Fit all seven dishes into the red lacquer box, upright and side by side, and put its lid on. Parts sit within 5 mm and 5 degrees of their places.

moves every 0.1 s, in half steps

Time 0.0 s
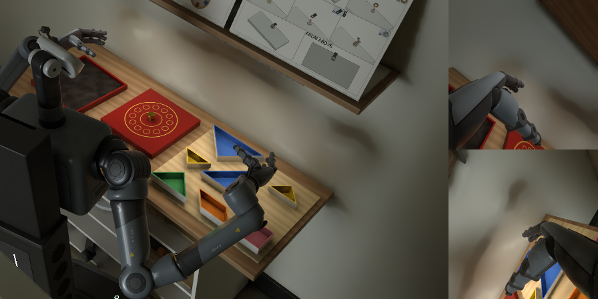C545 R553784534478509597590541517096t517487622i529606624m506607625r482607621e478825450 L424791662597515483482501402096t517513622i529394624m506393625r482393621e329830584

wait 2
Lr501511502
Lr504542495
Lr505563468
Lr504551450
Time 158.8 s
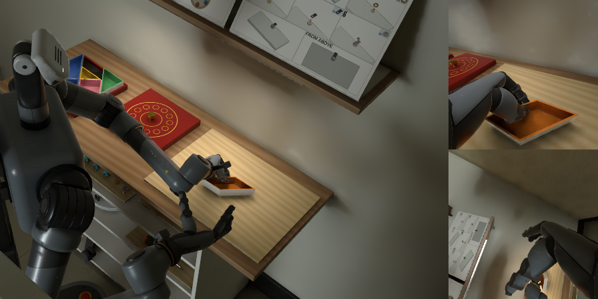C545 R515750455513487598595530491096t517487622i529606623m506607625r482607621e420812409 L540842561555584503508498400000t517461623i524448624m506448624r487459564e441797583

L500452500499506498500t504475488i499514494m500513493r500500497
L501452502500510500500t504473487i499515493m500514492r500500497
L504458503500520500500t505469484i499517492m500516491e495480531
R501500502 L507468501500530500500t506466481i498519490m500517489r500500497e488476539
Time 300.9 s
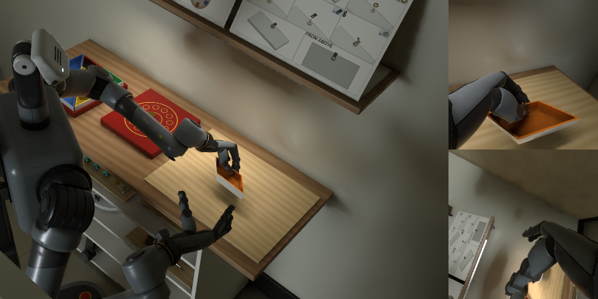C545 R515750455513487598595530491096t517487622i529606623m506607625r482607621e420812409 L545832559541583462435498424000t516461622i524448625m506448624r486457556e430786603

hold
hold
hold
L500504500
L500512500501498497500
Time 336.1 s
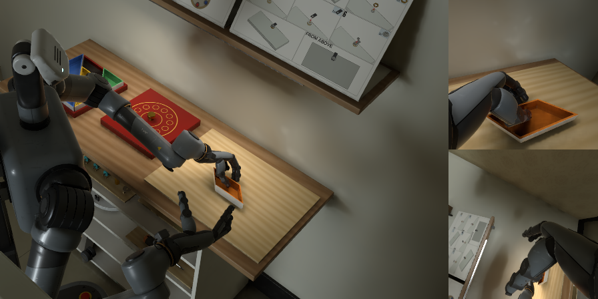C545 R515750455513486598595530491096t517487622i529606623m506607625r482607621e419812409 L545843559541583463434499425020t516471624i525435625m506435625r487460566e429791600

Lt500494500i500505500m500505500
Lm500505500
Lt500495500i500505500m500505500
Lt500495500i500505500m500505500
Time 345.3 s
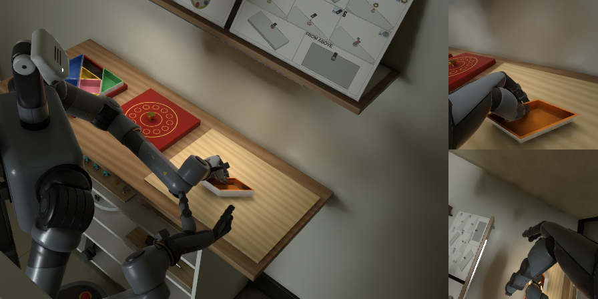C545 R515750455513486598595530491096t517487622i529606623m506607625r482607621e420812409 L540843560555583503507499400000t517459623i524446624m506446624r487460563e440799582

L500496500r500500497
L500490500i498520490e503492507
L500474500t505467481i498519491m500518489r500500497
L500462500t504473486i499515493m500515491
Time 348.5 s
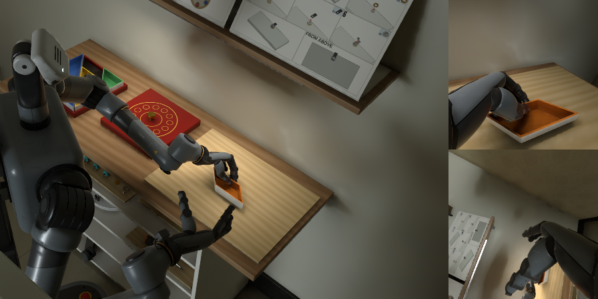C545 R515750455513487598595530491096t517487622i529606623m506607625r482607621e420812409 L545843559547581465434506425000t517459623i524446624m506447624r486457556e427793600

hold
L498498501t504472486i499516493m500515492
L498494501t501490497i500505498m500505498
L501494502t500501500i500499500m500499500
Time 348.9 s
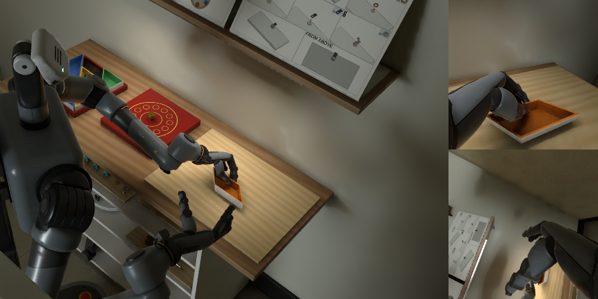C545 R515750455513486598595530491096t517487622i529606623m506607625r482607621e419812409 L545843559546581465434506425000t517461623i524445624m506446625r486457556e427793600

Lt500501500i500499500
L500496500t500501500i500498500m500498500
Lt500501500i500498500m500498500
Lt500505500i501494500m500494500r500501502
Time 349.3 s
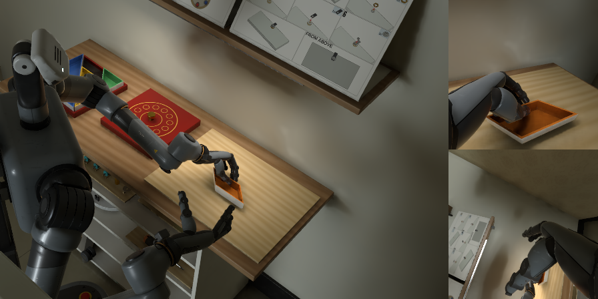C545 R515750455513486598595530491096t517487622i529606623m506607625r482607621e420812409 L545842559546581465434506425004t517463623i524442625m506443625r486457556e427793600

L500496500t500508500i501492500m500492500r500501505
L500484500m500493500r500503506
L500470500499498503500r500502506
L500466500498498505500t500502500r500501505
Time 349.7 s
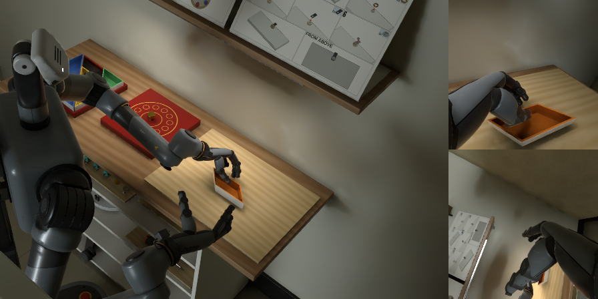C545 R515750455513486598595530491096t517487622i529606623m506607625r482607621e420812409 L545838559546582465434504425018t516470623i525435625m506436625r487460563e427791601

L502468499496500506500r500500504
L503476501496500506500
L502486499497500508500e511482508
L500496500496500506500e510486506
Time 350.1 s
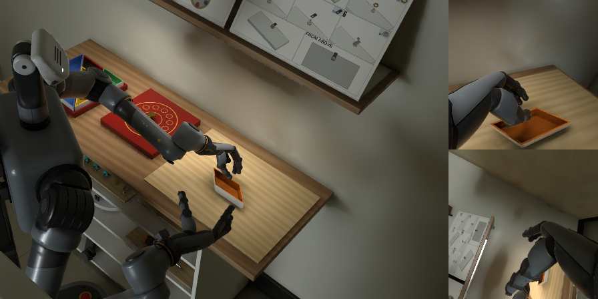C545 R515750455513486598595530491096t517487622i529606623m506607625r482607621e420812409 L545834559542583463434499425019t516471623i525435625m506435625r487460566e429788602

L501502502497500504500
hold
hold
hold
L499506498
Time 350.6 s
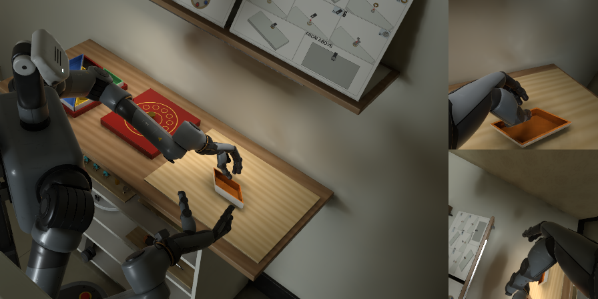C545 R515750455513486598595530491096t517487622i529606623m506607625r482607621e420812409 L545834559541583462434498425019t516471623i525435625m506435625r487460566e430787603

L499512498
L500520500500498500500
L500528500
L499532498
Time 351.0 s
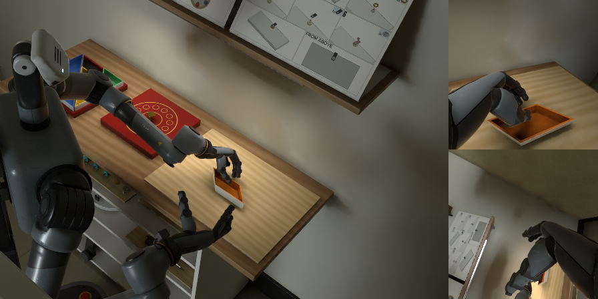C545 R515750455513486598595530491096t517487622i529606623m506607625r482607621e420812409 L545839559541583462435498424019t516471623i525435625m506435625r487460566e430789601

L497530499
L497522499502498499500
L500514500
L500508500
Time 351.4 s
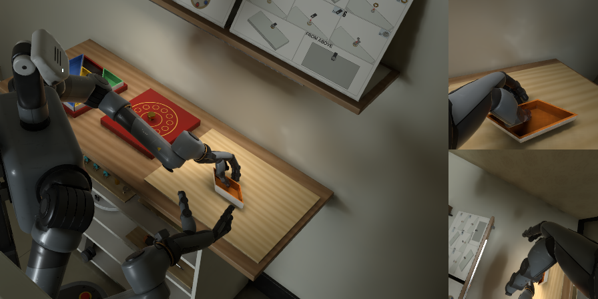C545 R515750455513486598595530491096t517487622i529606623m506607625r482607621e420812409 L545843559542583464436499423019t516471623i525435625m506435625r487460566e429792600

hold
Lr500499501
hold
Lt500498500i500503500m500503500
Lt500496500i500505500m500505500r500500501
Lm500505500
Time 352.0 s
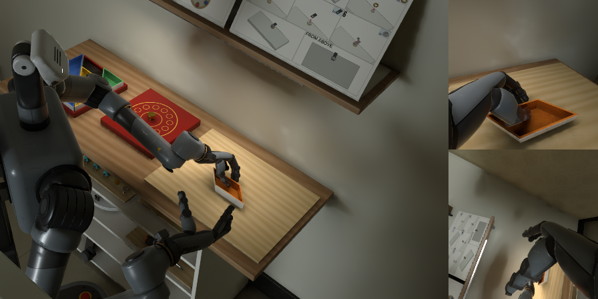C545 R515750455513486598595530491096t517487622i529606623m506607625r482607621e420812409 L545843559542583464436499423013t516468623i525438625m506439625r487460566e429792599

Lt500496500i500505500m500505500
Lt500497500i500505500m500505500
Lt500497500i500505500m500505500
Lt500496500i499505500m500505500
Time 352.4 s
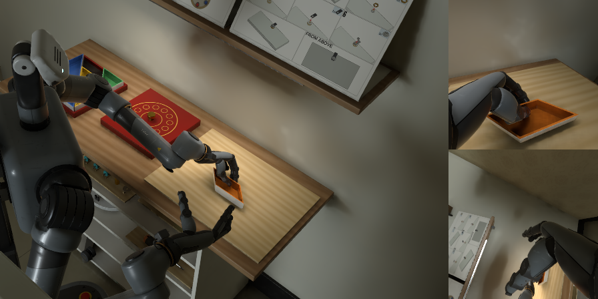C545 R515750455513486598595530491096t517487622i529606623m506607625r482607621e420812409 L545843559542583464436499423004t517465623i524443625m506444625r487460566e429792599

Li500503500m500500499
Lt500496500i500500499
Lt501500500i500502499m500502499
Lt502486495i499510497m500510497r500500499
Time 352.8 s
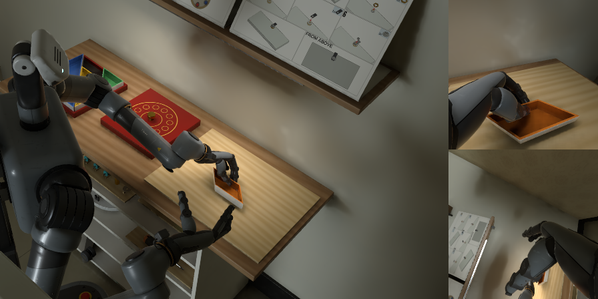C545 R515750455513486598595530491096t517487622i529606623m506607625r482607621e420812409 L545843559542583464436499423001t517463624i524445625m506445624r487460566e429792599

Lt504471486i499518493m500517492r500500497
L499502498t506462478i498522489m500520488
L499496498r500500497
L499488498t506465481i498519491m500518490r500500497
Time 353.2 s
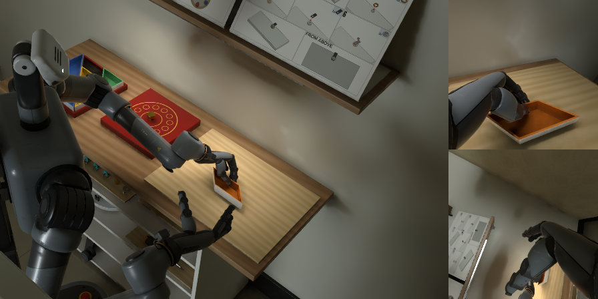C545 R515750455513486598595530491096t517487622i529606623m506607625r482607621e420812409 L545843559542583464436499423000t516461623i524447624m506447624r487460562e429792599

L500474500t505472486i499516493m500515492e504484509
L500462500t504473487i499515493m500514492r500500497
L498454501500496500500t505471486i499516493m500515492
L496452500499490503500t505468483i499518491m500517490r500499497
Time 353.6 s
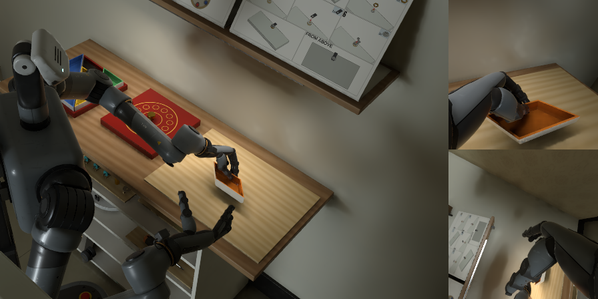C545 R515750455513487598595530491096t517487622i529606623m506607625r482607621e420812409 L544835559542583464437499422000t516461623i524447625m506447624r487460559e430789601

L494458501498480501500t506464480i498520490m500519489
L494466501500470500500t506463479i498521489m500519488
L491480500500462500500r500499499e521510479
L488488499500454500500e526514470
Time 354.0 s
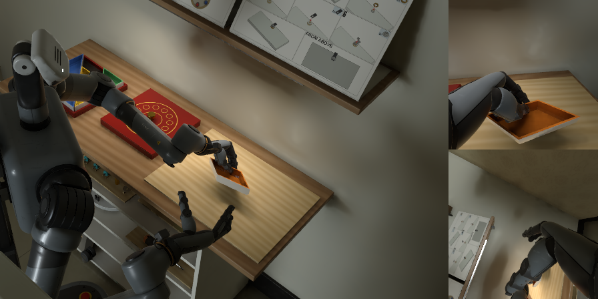C545 R515750455513486598595530491096t517487622i529606623m506607625r482607621e420812409 L543829559549583475458498409000t516461623i524447624m506447624r487458557e432790599

L487496500500450500500e529520459
L487498500500448500500e531522454
L488504499500452500500e529520455
L491508500500460500500
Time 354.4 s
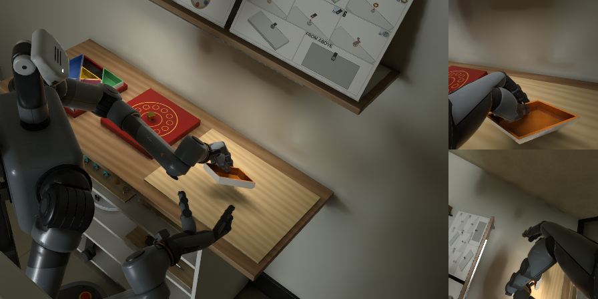C545 R515750455513487598595530491096t517487622i529606623m506607625r482607621e420812409 L540829560555583494492497400000t516461623i524447624m506447624r487458557e438794591

L494512501501468502500
L496512500501478502500
L497508499500488500500
L498508501500494500500
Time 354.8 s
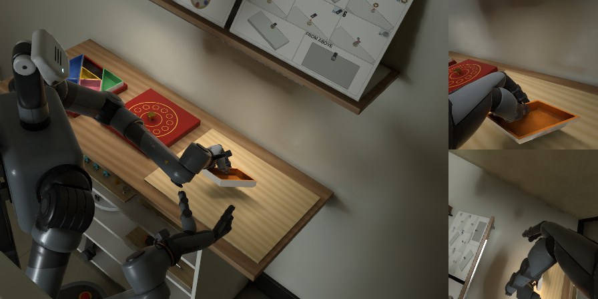C545 R515750455513487598595530491096t517487622i529606623m506607625r482607621e420812409 L540831560555584502507498400000t516461623i524447624m506447624r487458557e441796585

hold
hold
hold
L499504498
L499510498501500497500
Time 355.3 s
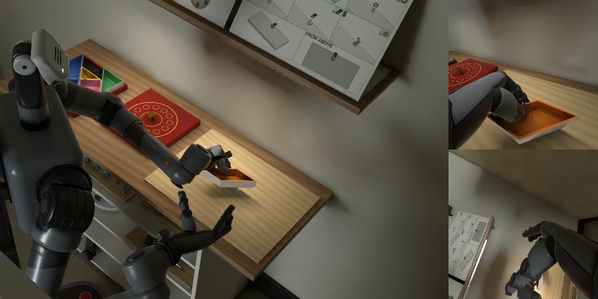C545 R515750455513486598595530491096t517487622i529606623m506607625r482607621e420812409 L540832560555584502507498400000t516461623i524447624m506447624r487458557e441797584

L498522501505498496500
L498530501507498497500
L500534500507498497500
L499534498505498497500e502504490
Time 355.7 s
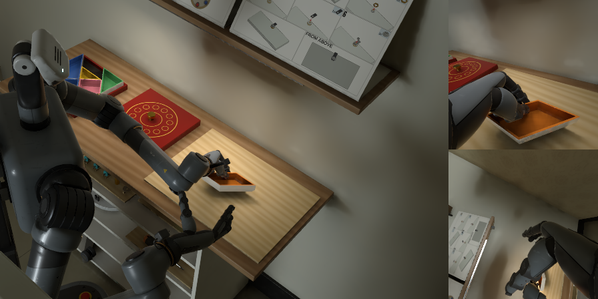C545 R515750455513487598595530491096t517487622i529606623m506607625r482607621e420812409 L540838561557582507509502400000t516461623i524447624m506447624r487458557e441799582

L500528500503498496500t507463479i498520490m500520487r500499500
L498522501
L498514501
L500508500500500500500
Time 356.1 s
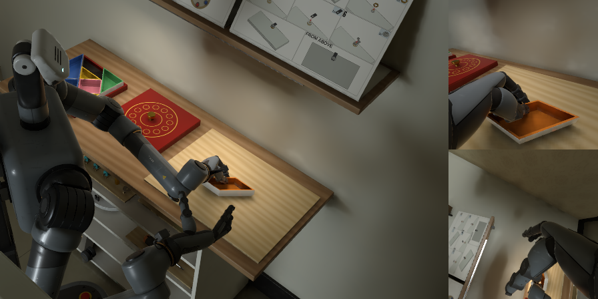C545 R515750455513487598595530491096t517487622i529606623m506607625r482607621e420812409 L540843561558581508510503401000t516461623i524447625m506447624r486457557e440799581

hold
hold
hold
L500498500t503480492i499511496m500510495
L500494500t500501500i500501500m500501500
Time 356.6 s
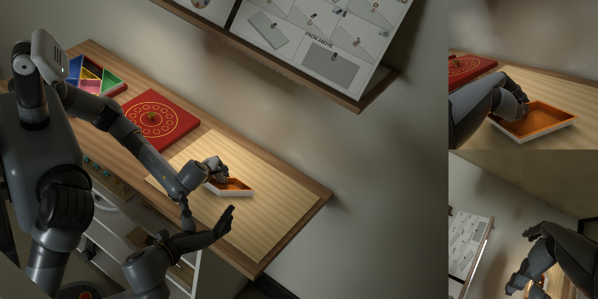C545 R515750455513486598595530491096t517487622i529606623m506607625r482607621e420812409 L540843561558581508510503401000t516461623i524447625m506447624r486457557e440799581

L500494500i500499500m500499500
Lt500501500i500498500m500499500
Lt500500499i500498499m500498499
L500498500t500501499i500497499m500497499
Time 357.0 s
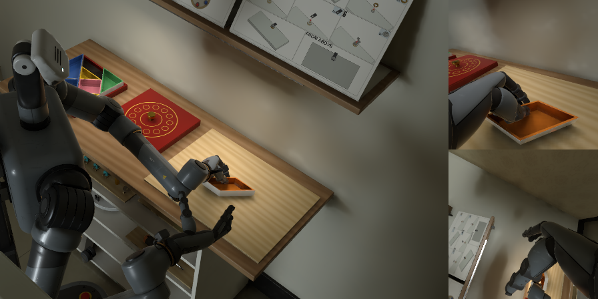C545 R515750455513486598595530491096t517487622i529606623m506607625r482607621e420812409 L540843561558581508510503401002t516464623i524445625m506445625r486457557e440799581

Lt500508500i501491500m500490500r500501504
L500496500t500509500i501490500r500501505
L500484500t501506501r500501505
L500470500498500501500i500497500r500501505
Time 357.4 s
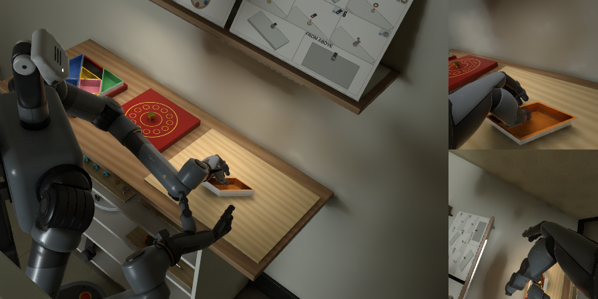C545 R515750455513486598595530491096t517487622i529606623m506607625r482607621e420812409 L540841561558581508510503401019t516472623i525435624m506436625r487458561e441799581

L500464500496500502500r500501504
L498468501495502504500r500501504
L498476501494504505500e502490513
L500486500493502503500e501490511
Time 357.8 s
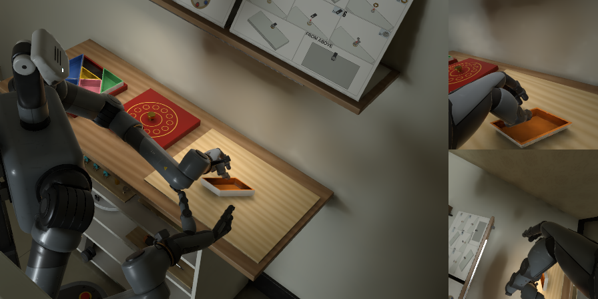C545 R515750455513486598595530491096t517487622i529606623m506607625r482607621e420812409 L539834561556583505508500400020t517472624i525435624m506435625r487459566e441797584

L500496500495502503500
L500502500
L500504500
hold
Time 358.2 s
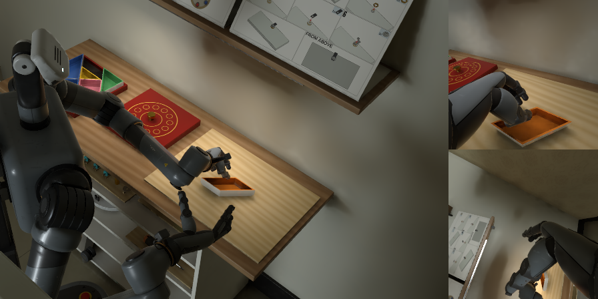C545 R515750455513486598595530491096t517487622i529606623m506607625r482607621e419812409 L539834560555583502507498400020t517472624i525435624m506435625r487460567e441797584

hold
hold
L500504500
L500510500
L500520500
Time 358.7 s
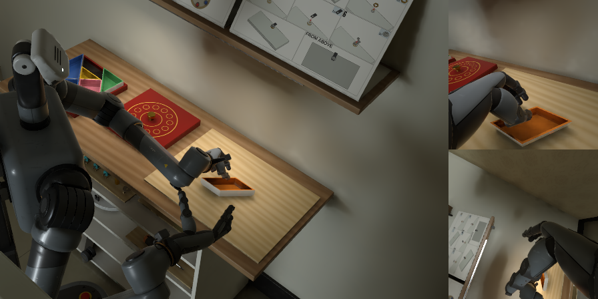C545 R515750455513486598595530491096t517487622i529606623m506607625r482607621e419812409 L540835560555583502507498400020t517472624i525435624m506435625r487460567e441797584

L500528500500498500500
L497532499
L497530499
L500522500
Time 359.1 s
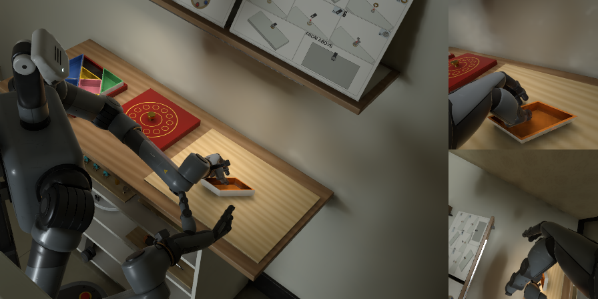C545 R515750455513486598595530491096t517487622i529606623m506607625r482607621e419812409 L539842560555584503508498400020t517472624i525435624m506435625r487460567e440799582

L500514500
hold
hold
hold
Lt500497500i500502500m500503500
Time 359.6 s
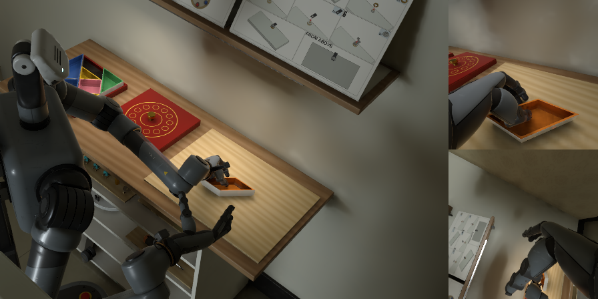C545 R515750455513486598595530491096t517487622i529606623m506607625r482607621e419812409 L539843560555584503508498400020t517472624i525435624m506435625r487460566e440799582

Lt500494500i500504500m500505500
Li500504500m500505500
Lt500495500i500504500m500505500
Lt500495500i500504500m500505500
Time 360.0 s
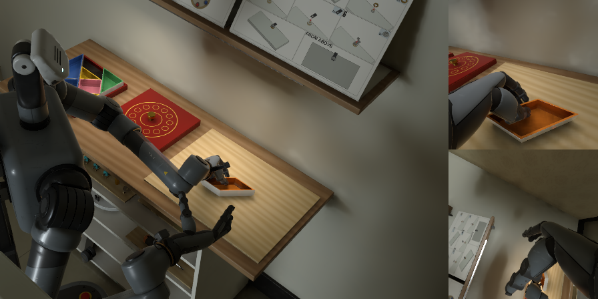C545 R515750455513486598595530491096t517487622i529606623m506607625r482607621e419812409 L539843560555584503508498400008t517465624i525440624m506442625r487460566e440799582

Lt500495500i500504500m500505500
Lt500495500i500505500m500505500
Lt500495500i500505500m500500499
Lt500499500i500505500m500500499
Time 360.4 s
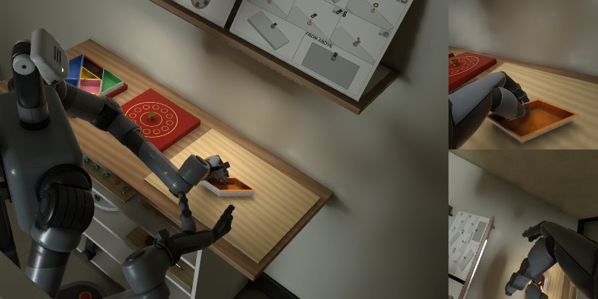C545 R515750455513486598595530491096t517487622i529606623m506607625r482607621e419812409 L539843560555584503508498400001t517461624i524444625m506444625r487460566e440799582

L500498500t501492497i500503499m500506498
L500490500t503477490i499510495m500514494r500500498
L500476500t505464480i499517491m500519490r500500497
L500462500502500499500t504468483i499515493m500516491e508488512
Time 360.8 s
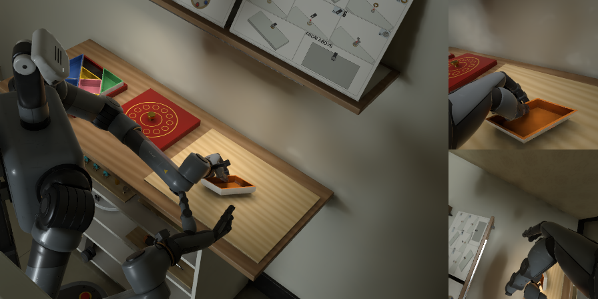C545 R515750455513487598595530491096t517487622i529606623m506607625r482607621e420812409 L539840560555584503508498400000t517459623i524445624m506446625r487459564e440799582

L500452500502504499500t504472486i499514494m500514492r500500497e506484517
L503450501500512500500t505469484i499516493m500516491r500500497e500484522
L504458500500522500500t506465481i499518492m500518490e491482528
L507468501500530500500t506462477i498520490m500519488r500500497e486482536
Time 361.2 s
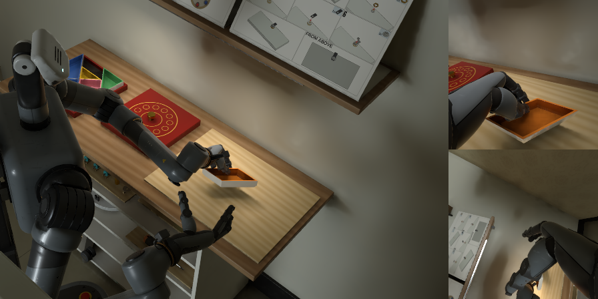C545 R515750455513486598595530491096t517487622i529606623m506607625r482607621e420812409 L540831560555584497496499400000t517459623i524445624m506446624r487459561e440796587

L510480502500538500500e479480543
L512490501498546501500r500499497e471480547
L513496500498552501500t507462478m500519489e470476548
L513498500499552498500e471474545
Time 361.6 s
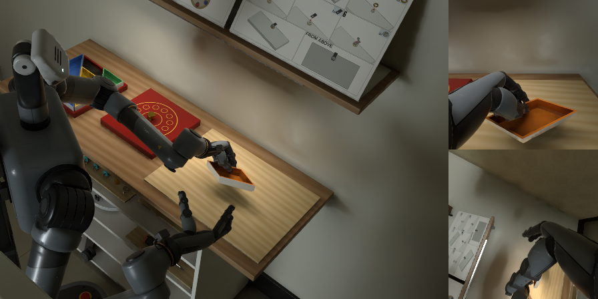C545 R515750455513486598595530491096t517487622i529606623m506607625r482607621e420812409 L543829559550584478462498408000t517459623i524445624m506446624r487459558e435791596

L512502501499548498500r500499499
L509506500498542501500
L509510500498534501500
L507510501497524499500
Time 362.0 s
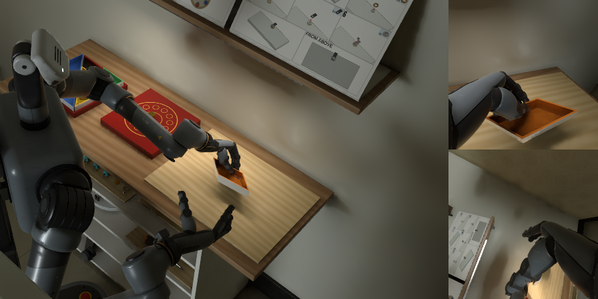C545 R515750455513486598595530491096t517487622i529606623m506607625r482607621e420812409 L545830559542583464438498422000t517459623i524445624m506446624r487458557e431787602

L503510501499512498500
L500508500500504500500
L499506498
hold
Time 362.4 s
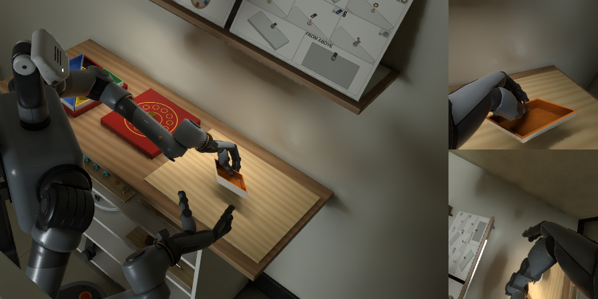C545 R515750455513486598595530491096t517487622i529606623m506607625r482607621e420812409 L545832559541583463435498424000t517459623i524445624m506446624r486458557e430787603

hold
hold
L498504501500502500500
L498510501501504497500
L498520501503504496500
